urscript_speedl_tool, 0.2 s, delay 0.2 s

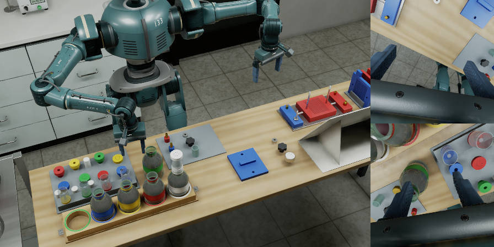R -233 1167 1084, 0 100 -1, -99 0 -12, 64. L 286 1050 1375, 0 100 -1, -81 -1 -59, 110. Base. Camera 2169, -2 69 72, 100 3 0

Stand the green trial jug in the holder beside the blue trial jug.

speedl(in_tool([-0.125, -0.115, 0.004, 0.00, 0.00, 0.00]), a=5) # right
rq_move(106) # right
speedl(in_tool([0.000, 0.000, 0.000, 0.00, 0.00, 0.00]), a=5) # left
rq_move(0) # left
set_base([0.000, 0.000, 0.00])
